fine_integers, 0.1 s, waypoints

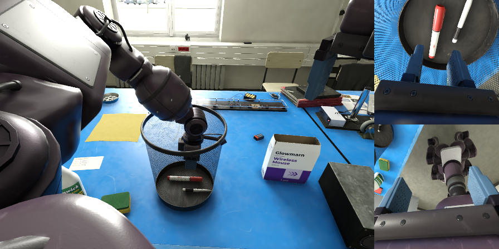R 451 84 528, 0 0 -100, 0 -100 0, 94. L 527 452 115, -2 6 -100, -72 -69 -3, 40. Camera 159 65 639, 55 61 -57, 74 -67 0
45056,8402,52812,31412,34,34,9400,52667,45228,11508,-28445,12073,646,4019

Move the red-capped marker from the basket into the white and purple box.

45085,8461,52740,31418,21,-17,9400,52955,45261,7108,-28440,12046,630,4019
